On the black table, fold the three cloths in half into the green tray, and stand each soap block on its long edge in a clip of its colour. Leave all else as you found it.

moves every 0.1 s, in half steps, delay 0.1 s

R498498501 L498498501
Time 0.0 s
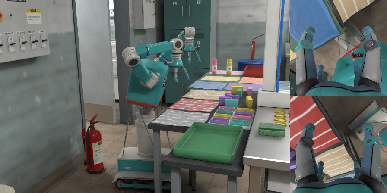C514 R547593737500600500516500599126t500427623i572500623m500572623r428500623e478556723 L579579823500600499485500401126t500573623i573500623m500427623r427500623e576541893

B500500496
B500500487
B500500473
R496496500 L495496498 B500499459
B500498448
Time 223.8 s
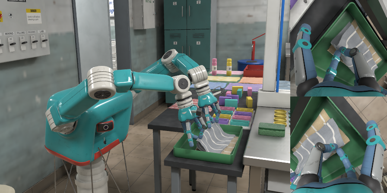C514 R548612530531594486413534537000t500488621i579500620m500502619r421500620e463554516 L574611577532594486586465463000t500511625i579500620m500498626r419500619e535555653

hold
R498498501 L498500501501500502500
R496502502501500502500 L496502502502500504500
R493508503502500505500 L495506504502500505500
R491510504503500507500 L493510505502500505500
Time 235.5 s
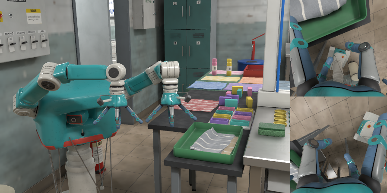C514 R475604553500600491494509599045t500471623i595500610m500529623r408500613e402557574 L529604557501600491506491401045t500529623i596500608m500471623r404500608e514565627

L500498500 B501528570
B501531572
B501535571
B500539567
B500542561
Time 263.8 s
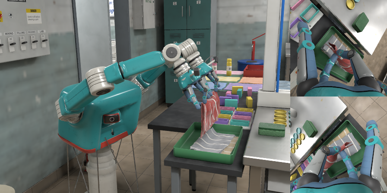C514 R553577529552582477425557532000t500498621i579500620m500511621r421500620e457558545 L574577579553582477575443468001t500502622i584500618m500488621r421500621e531549660

hold
hold
hold
hold
B500500500
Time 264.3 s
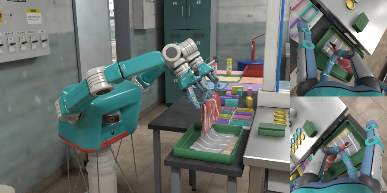C514 R553577529552582477425557533000t500498621i579500620m500511621r421500620e457558545 L574577579553582477575443468001t500502622i584500618m500488621r421500621e531549660

hold
hold
R512500508500498500500 L511498506
R520504506499498498500 L518506507499498498500
R513500494498500496500 L511500495
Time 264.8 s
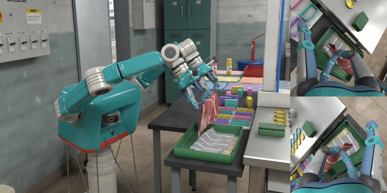C514 R553578529552582477425557532000t500498621i579500620m500511621r421500620e457558546 L575578579553582477575443468001t500502622i584500618m500488621r421500621e531549660

R516504482498502495500 L514504483498500495500
R525512478498502495500 L525512478498502495500
R528512479497500493500 L529512481497502493500
R528508484497500493500 L525508482497500493500
R529508485497500493500 L527510486497500493500
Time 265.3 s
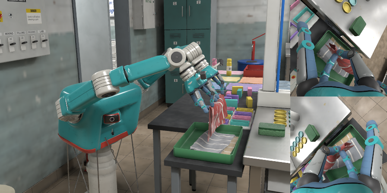C514 R560580525556579476427561531000t500498621i579500620m500511621r421500620e462562548 L581580575556579476572439469001t500502622i585500618m500488621r421500621e532553656

R529512485497500493500 L526514484498500495500
R524512485498500495500 L523514488498500495500
R518512490498500496500 L517514488
R514516496498500496500 L513514494498500496500
R509520496 L509520496
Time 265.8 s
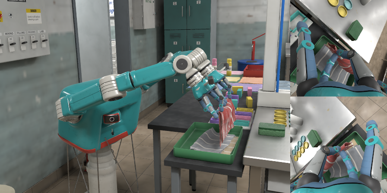C514 R567584521560576474430565530000t500498621i579500620m500511621r421500620e468566552 L588584571560576474569434470001t500502622i585500618m500488621r421500621e532559652

R505520498 L505520498
R501516502 L501518502
R493516503501500502500 L493514503501500502500
R486512504 L489510505
R484508507502500504500 L486508508502500504500
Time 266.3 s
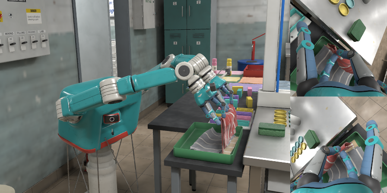C514 R568590521560575474431566530000t500498621i579500620m500511621r421500620e468569549 L589590571561575474569434470001t500502622i585500618m500488621r421500621e534561652

R482506508502500505500 L486506508502500504500
R482506510 L485506506502500504500
R484506507502500504500 L485508506502500504500
R485508506502500504500 L485508506502500505500
R492508506502500504500 L492508506
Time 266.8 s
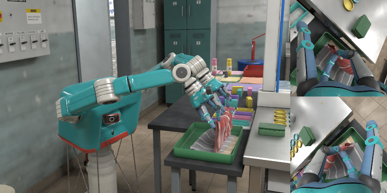C514 R564593522558578475429563531000t500498621i579500620m500511621r421500620e464568545 L586593572558577475571437469001t500502622i585500617m500488621r421500621e535559655

R498508501 L498508501
R504506498 L502506499
R504504498 L502504499
R502502499 L500502500
hold
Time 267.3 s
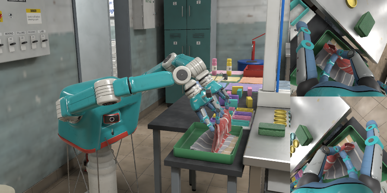C514 R564595522556579475428562531000t500498621i579500620m500511621r421500620e464569545 L585595572557579476572438469001t500502622i585500617m500488621r421500621e536560655

R501498502 L499500503
L499498503
hold
hold
hold
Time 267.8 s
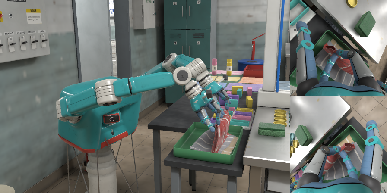C514 R565596522556579475428562531000t500498621i579500620m500511621r421500620e464569545 L585596572557579476572438469001t500502622i585500617m500488621r421500621e536560655

hold
L500496500
R501496502499500498500 L504496498499500498500
R504496500498500496500 L507498497
R505498498498500496500 L510498498498500496500
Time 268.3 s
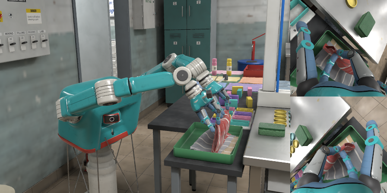C514 R565596522557578475428562531000t500498621i579500620m500511621r421500620e464569545 L586596572557578476572438469001t500502622i585500617m500488621r421500621e536560655

R504502498 L507500497
R500502500 L505502498
R496504502 L502504499
R491506504501500502500 L496506502499500503500
R485506506502500504500 L490506507502500504500
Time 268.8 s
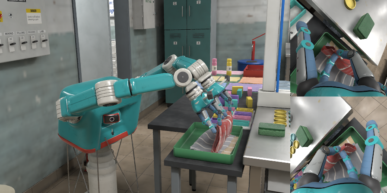C514 R566597522558577475429563531000t500498621i579500620m500511621r421500620e464570544 L588597571558577475571437469001t500502622i585500617m500488621r421500621e536562654

R484504507502500505500 L486506508502500505500
R482504508503500507500 L484504507502500505500
R482506508503500507500 L482506508502500505500
R480508509502500505500 L480508509503500507500
R478510510502500505500 L480508509503500507500
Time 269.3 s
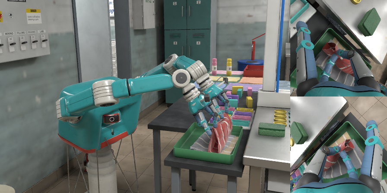C514 R562600524554581477426559532000t500498621i579500620m500511621r421500620e462569542 L585600573555580477574441468001t500502622i585500617m500488621r421500621e537561655

R478510510503500507500 L480510509503500507500
R480510509504500509500 L480510509503500507500
R482512508504500509500 L480510509503500507500
R482512508504500509500 L480512509504500509500
R482512508504500509500 L482512510505500511500
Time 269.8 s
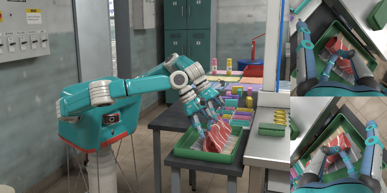C514 R556603526548585479422552534000t500498621i579500620m500511621r421500620e459569540 L579603575549585479578447466001t500502622i585500617m500488621r421500621e538560657

R482512508504500509500 L482512510505500511500
R482512508504500509500 L484512507504500509500
R484510507504500509500 L484512507504500509500
R487508506503500507500 L487510506503500507500
R489506505502500505500 L491506504502500505500
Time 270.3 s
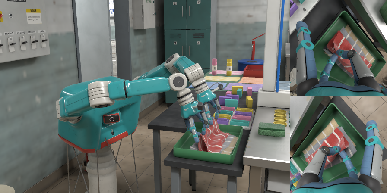C514 R552608528541590483418544536000t500498621i579500620m500511621r421500620e458569539 L575608577541590483582456464001t500502622i585500617m500488621r421500621e539561657

R493502503502500504500 L493502503502500504500
R495500502502500504500 L495500502
L497498503501500502500
hold
hold
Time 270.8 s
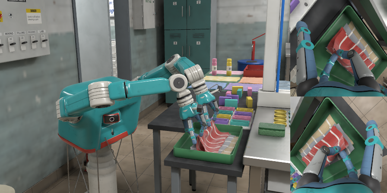C514 R550609529537592484416540537000t500498621i579500620m500511621r421500620e459570539 L573609578537591484584459463001t500502622i585500617m500488621r421500621e540562657

hold
R496498502 L496498502
R495502502501500502500 L495502502501500502500
R493504503502500505500 L491504504502500505500
R491508504502500510500 L487506506504500509500
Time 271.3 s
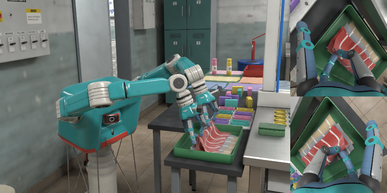C514 R550609529537592484416540537000t500498621i579500620m500511621r421500620e458570539 L573610578537592484584460463001t500502622i585500617m500488621r421500621e540562657

R489510505503500512500 L485508506504500509500
R487510506505500511500 L485508506505500511500
R487508506504500509500 L485510506505500511500
R489508505504500509500 L485510506505500511500
R489510505505500511500 L488510507505500511500
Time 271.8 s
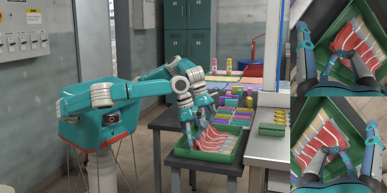C514 R547613530528595488413531538000t500498621i579500620m500511621r421500620e460571540 L569613579528595488587470462001t500502622i585500617m500488621r421500621e540563657

R490510507505500511500 L489510505503500512500
R490510507505500511500 L489510505505500511500
R491510504505500511500 L489510505504500509500
R492508501504500509500 L491508504503500507500
R493506503502500505500 L493504505503500507500
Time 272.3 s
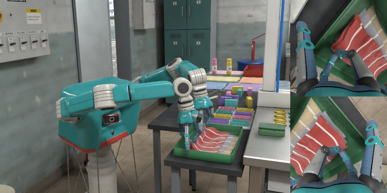C514 R544616531518598492410520539000t500498621i579500620m500511621r421500620e463573541 L566616580518598492590480461001t500502622i585500617m500488621r421500621e541566655

R495502502502500504500 L493502503
R496500502 L495500502501498502500
hold
hold
L498498501
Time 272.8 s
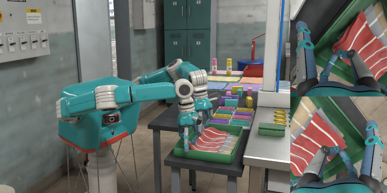C514 R543618532515599494409516539000t500498621i579500620m500511621r421500620e464574542 L565618581515599494591484461001t500502622i585500617m500488621r421500621e541567655

hold
Lr499500499
Rt500498501i504500497m500500499r496500498 Lt500502500i504500497m500501500r495500497
Rt500490502i510500494m500504501r489500493 Lt500510501i507500495m500497501r489500493
Rt500484502i515500490m500507502r486500490 Lt500515502i511500491m500493502r489500493
Rr487500490 Lt500514501r489500492
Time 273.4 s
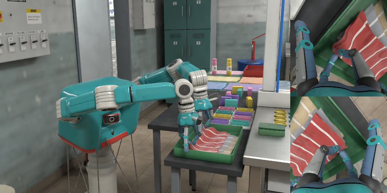C514 R543618532515599494409516539006t500493622i585500617m500513621r415500617e464574542 L565618581515599494591484461006t500507622i588500615m500488621r415500617e541567655

Ri508500494r491500493 Li506500495r492500494
Ri504500496
Li503500497r496500497
Ri502500498 Li502500498r497500498
Ri502500498
Ri502500498 Li503500498
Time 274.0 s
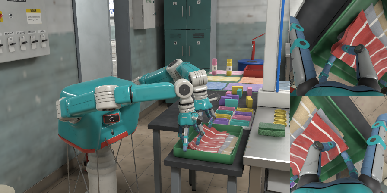C514 R543618532515599494409516539023t500482623i593500611m500518623r403500608e464574542 L565618581515599494591484461024t500519623i594500610m500482623r404500608e541567655

hold
Li502500498
R498496501t500499500i502500498m500501500 Lm500499500
R498490501i502500498 L498490501
R498482501t500497500i502500498m500503500 L498484501t500503500m500497500
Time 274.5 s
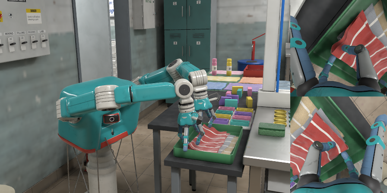C514 R543618532515599494409516539024t500481623i592500612m500518623r403500608e464574542 L565618581515599494591484461024t500519623i596500608m500481623r403500608e541567655

R497472503i502500498 L496472502
R496464502t500496500m500505500 L496464502t500505500m500496500
R496460502499500498500 L496460502499500498500
R496462502498500496500t500496500i504500497m500505500 L495462502498502496500t500504500m500495500
R496464502498500496500t500497500 L495464504498500496500
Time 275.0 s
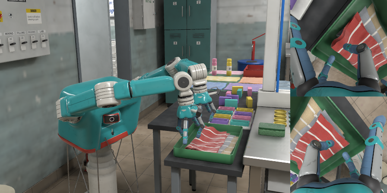C514 R543610532516599494410517539033t500477623i590500614m500523623r403500608e464571544 L565610581515599493591483461033t500524623i596500608m500477623r403500608e540565655

R495464502497500497500t500496500m500504500 L495466502498500496500t500504500m500495500
R495468502498500496500t500497500i503500497 L495468502498500496500
R496472502498500496500t500497500i503500497m500503500 L495472502498500496500m500497500
R499478503i503500497 L496480502
R499486503i502500498 L499488503499500498500
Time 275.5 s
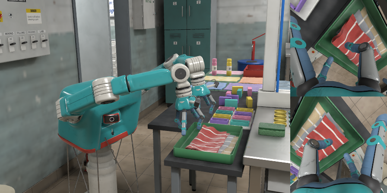C514 R542602532519598492410520539042t500472623i593500612m500528623r403500608e462567544 L563602582519598492590480461043t500528623i596500608m500472623r403500608e538561656

R498494501 L498492501
hold
Ri502500498
Ri502500498
Ri502500498
B499500504
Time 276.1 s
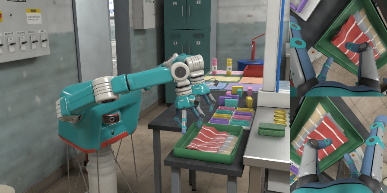C514 R542601532519598492410520539044t500471623i591500613m500529623r403500608e462566544 L563601582519598492590479461043t500528623i596500608m500471623r403500608e537560656

B498500512
Ri504500497 B497500521
R500496504 L500496504 B495501530
B493502537
Ri503500497 B492503545
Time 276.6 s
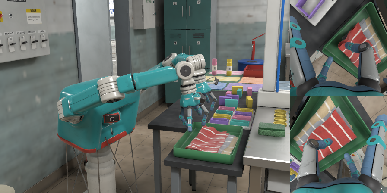C514 R549602540519598493408520533044t500471623i592500612m500529623r403500608e467566546 L567601591520598493592479467043t500528623i596500608m500471623r403500608e536560662

R499496503i503500497 L499498503 B491504553
Ri503500497 B490506561
Ri502500498 B489508569
R501496502 L499496503 B487510577
B486512585
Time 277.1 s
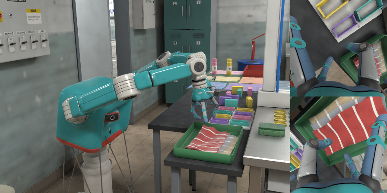C514 R563601564520598497403520515044t500471623i593500612m500529623r403500608e482567555 L572602618521598497597479485043t500528623i596500608m500471623r403500608e529560681

R499496503499498498500i502500498 B486514594
Ri502500498 L502496504 B486516599
R500498500500500500500i502500498 B486519602
B486522606
B487524607
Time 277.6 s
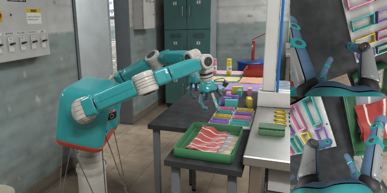C514 R577601603521598502403521488044t500471623i590500613m500529623r403500608e500567572 L571601657521598502597479511043t500528623i596500608m500471623r403500608e514560706

R500498500 B488527606
B490530605
B491533603
B492535599
B492538594
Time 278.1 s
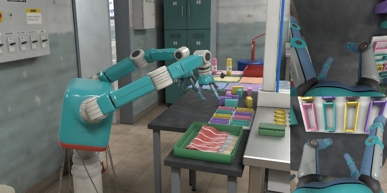C514 R581601648519598508410521461044t500471623i590500614m500529623r403500608e516567596 L559601697519598508590479539043t500528623i596500608m500471623r403500608e490560728

B493541586
B494543581
B495546571
R500500500 B495549555
L500498496 B496551543
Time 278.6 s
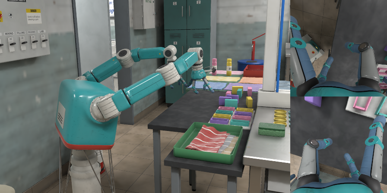C514 R577602686516598512423520440044t500471623i590500614m500529623r403500608e527567620 L544601729517598512578479560043t500528623i596500608m500471623r403500608e468560741

R499494492 B497552541
B498554530
L503502503 B499556506
R504496489
R497492493 L495492493 B499557500
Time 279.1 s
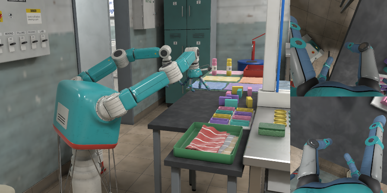C514 R575602698515598514428520434044t500471623i590500614m500529623r403500608e530567632 L538602738515598514572480566044t500528623i596500608m500471623r403500608e459560746

R495496502500500500500 B498556505
B498556506
B498556511
B498556515
B498557510
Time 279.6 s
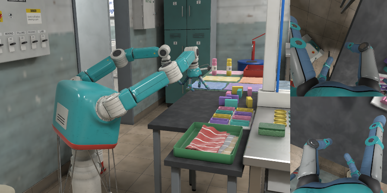C514 R573601701515598514429521432044t500471623i590500614m500529623r403500608e530566631 L535601741515598514571479568044t500528623i596500608m500471623r403500608e458560745

B497558509
B497558512
R498496501 B496558519
B496558519
R500498496 B496559522
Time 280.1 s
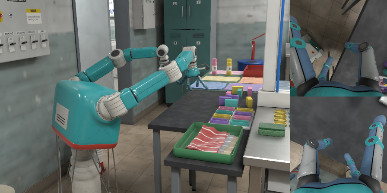C514 R571601705515598514431520431044t500471623i590500614m500529623r403500608e530566635 L533602743515598514569479569044t500528623i596500608m500471623r403500608e455560746

B496559528
B497560524
B497561521
B497563513
B496564511
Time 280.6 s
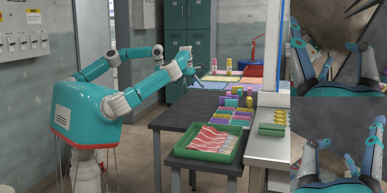C514 R567602717513598515437520425044t500471623i590500614m500529623r403500608e532567643 L526602752514598515563479575044t500528623i596500608m500471623r403500608e447560748

B494563521
B494563532
B495563540
R497500508 B496564532
B497567508
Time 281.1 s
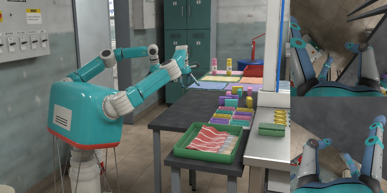C514 R559601730512598517444521420044t500471623i590500614m500529623r403500608e532566651 L515601761512598517556479580044t500528623i597500608m500471623r403500608e440560749

R506494489 B497568500
B494566522
B493565540
B494565541
L499496498 B496567532
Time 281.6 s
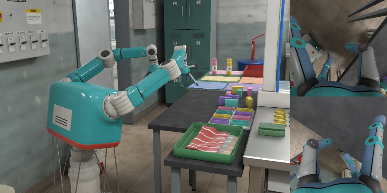C514 R558601731511598517445521419044t500471623i590500614m500529623r403500608e531566652 L513602761512598517555479581044t500528623i596500608m500471623r404500608e438560749

B498570508
L503500497 B498572488
R504494489 B496572489
B492569520
B493567534
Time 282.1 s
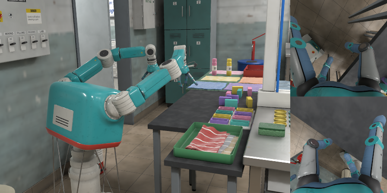C514 R558601731511598518445521419044t500471623i590500614m500529623r403500608e531566655 L512601761512598518555479581044t500528623i597500608m500471623r404500608e435560750

R497500503 B495568534
B498570515
R504498500
hold
R499490492 L499492492
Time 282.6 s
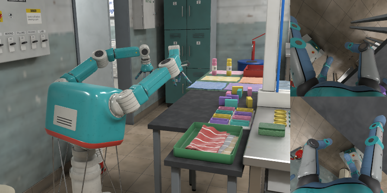C514 R552602743510598517452520415044t500471623i590500614m500529623r404500608e531567667 L505602770510598518548479585044t500528623i597500608m500471623r404500608e426560752

hold
R492500508 L495498509
L495498504
R498498501
R507498495
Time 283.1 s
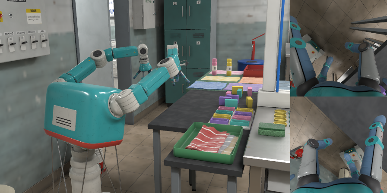C514 R548602748510598518455520413044t500471623i590500614m500529623r404500608e530567669 L500602773510598518545479587044t500528623i597500608m500471623r404500608e424560752

L500492491
hold
R490500507
R499498503 L499498503 B500500498
hold
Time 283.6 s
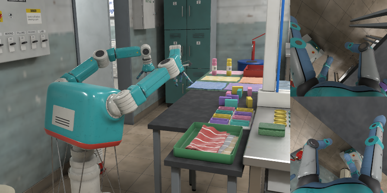C514 R550601742510598518452520415044t500471623i590500614m500529623r404500608e530567663 L504601769510598518548479585044t500528623i597500608m500471623r404500608e428560751

hold
hold
R489490500
L501494488
hold
